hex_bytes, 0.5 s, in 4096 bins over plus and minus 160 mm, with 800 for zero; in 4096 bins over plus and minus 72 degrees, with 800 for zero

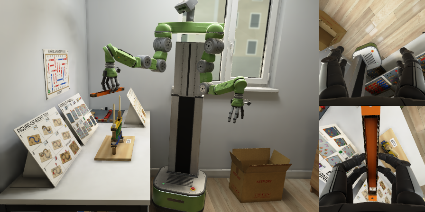R -313 249 1520, -1 100 8, 84 5 -54, 24, tips 18 -19 146, 18 20 146, -18 20 146, -18 -20 146. L 554 430 1583, 0 100 0, -63 0 -78, 126, tips 18 74 147, 18 -74 147, -18 -74 147, -18 74 147. Base. Camera 1350, 1 22 98, 100 -4 0

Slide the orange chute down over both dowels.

5B1BA673E81D7EB5D3EE28008008008008008008008008008008008008037FD802800800800000800800800800800800800800800800800800800800800
